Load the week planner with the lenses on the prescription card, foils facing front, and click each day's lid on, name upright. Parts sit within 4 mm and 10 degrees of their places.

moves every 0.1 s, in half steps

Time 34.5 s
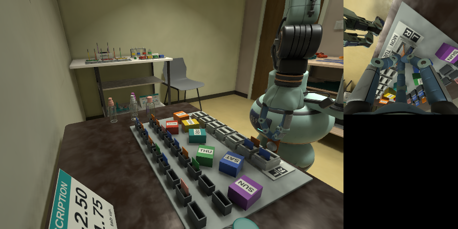C524 R573566360500600500409500458000t500492647i506505646m494505646e594433406

R500532500
R500536500
R501540502
R500526500
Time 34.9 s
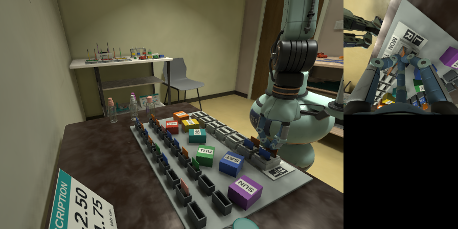C524 R573574360500600500409500458000t500492647i506505646m494505646e590437401

hold
R500500500
hold
Rt500509496i492494495m509494495
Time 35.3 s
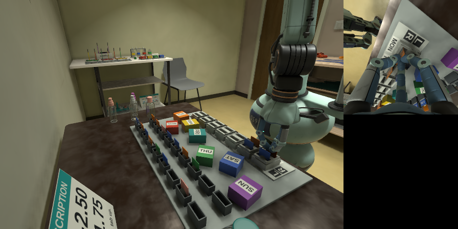C524 R573575360500600500409500458000t500492647i506505646m494505646e590437400

Rt500503498i497498498m503498498
R500502500t500499500i501501500m499501500
R502500499t500497500i503501500m497501500
R503494501t500495500i504502500m496502500
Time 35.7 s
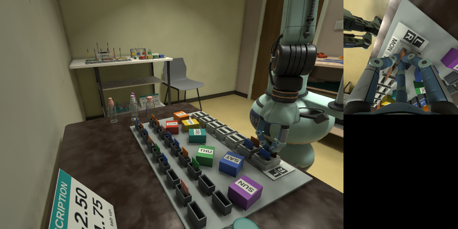C524 R573575360500600500409500458003t500490647i507506646m493506647e590437400

R501488502t500488499i511505500m490505500
R496482500t500491499i509504500m491504500
R470478499i506502500m494502500
R441478498t500499500
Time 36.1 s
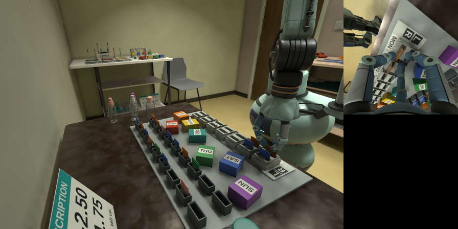C524 R571572360500600500409500458024t500480646i517510646m484510646e591436402

R418486497
R403496495
R399500495
R399500495
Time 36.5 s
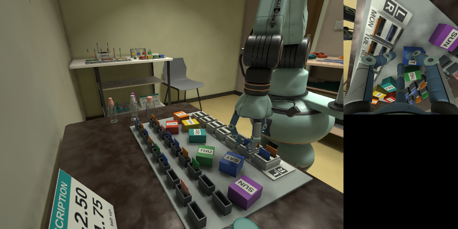C524 R551570359501600500409501458024t500480646i517510646m483510646e583439402

R402500496
R402500496
R400500497
R400500497
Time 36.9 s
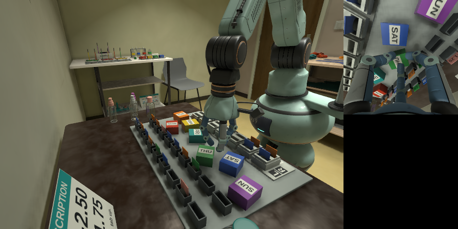C524 R532570358501600500409501458024t500480646i517510646m483510646e573446401

R399500495
R401502494
R402502496
R402500496
